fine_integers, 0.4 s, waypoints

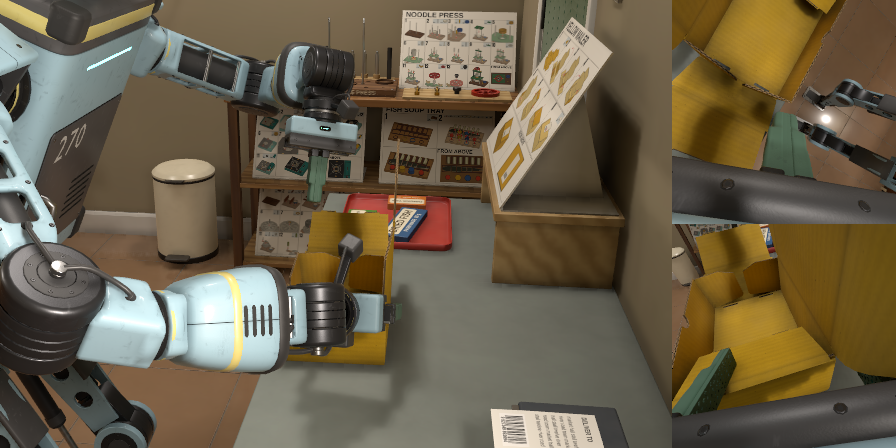R 523 -103 80, 16 90 -40, 99 -14 7, 100. L 430 136 161, -6 -41 -91, -93 -31 20, 0. Base. Camera 608 -1147 610, -10 93 -36, 99 11 1
52263,-10297,8028,-16198,-14683,-11231,9952,42962,13645,16063,22639,-15585,2677,0,0,0,0

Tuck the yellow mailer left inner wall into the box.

52188,-10296,7592,-16188,-14897,-11147,9958,46375,19063,15063,23048,-12107,2898,43,72,-33,0
